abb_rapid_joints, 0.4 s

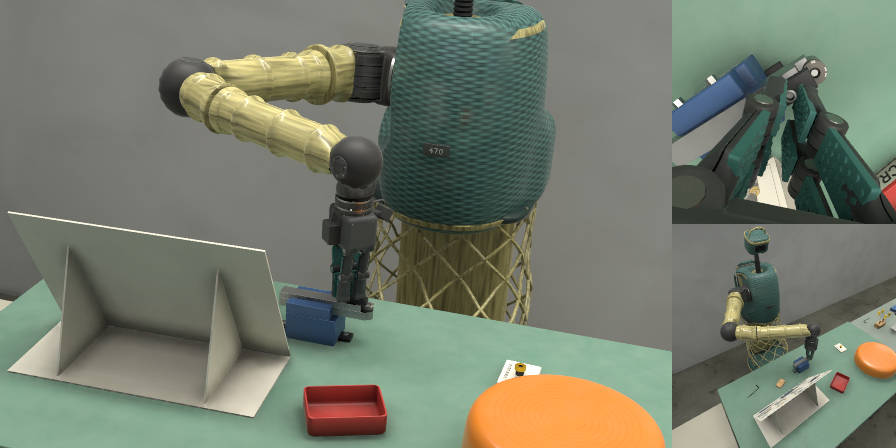R joints 97 26 85 92 97 89 -68, 784 -4 105, -1 -1 -100, 73 68 -1, 9. Torso joints 620. Camera 2304 463 902, -87 -28 -39, -33 94 4
MoveAbsJ [97.4,26.4,85.1,91.6,96.8,88.9,-68.2], vmax, fine, tool0;
g_MoveTo 8.9;
Set_torso [620.3];

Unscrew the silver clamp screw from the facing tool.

MoveAbsJ [96.5,25.2,86.3,90.4,96.1,89.3,-115.6], vmax, fine, tool0;
g_MoveTo 0.0;
Set_torso [621.6];
